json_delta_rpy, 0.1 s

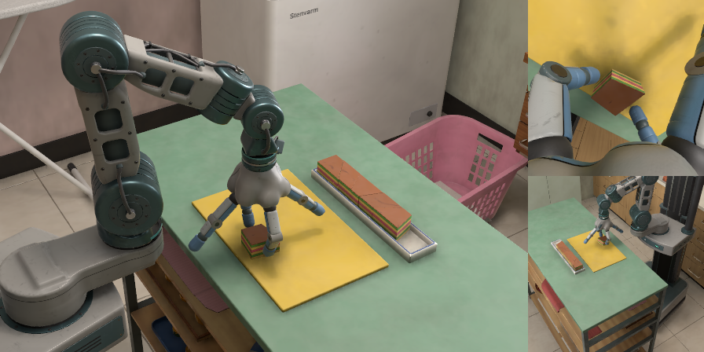R 419 -152 45, 0 0 -100, -34 -94 0, 66, tips 0 -43 157, 124 0 138, 0 43 158, -124 0 138. Base. Camera -356 -944 982, 57 57 -59, 71 -70 1

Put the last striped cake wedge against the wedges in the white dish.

{"arm": {"grip": 0.32, "thumb": {"thumb_x": 0.0, "thumb_y": 10.8, "thumb_z": 0.0}, "index": {"index_x": 2.1, "index_y": 0.0, "index_z": -2.1}, "middle": {"middle_x": 0.0, "middle_y": -10.4, "middle_z": 0.2}, "ring": {"ring_x": -2.1, "ring_y": 0.0, "ring_z": -2.1}}}
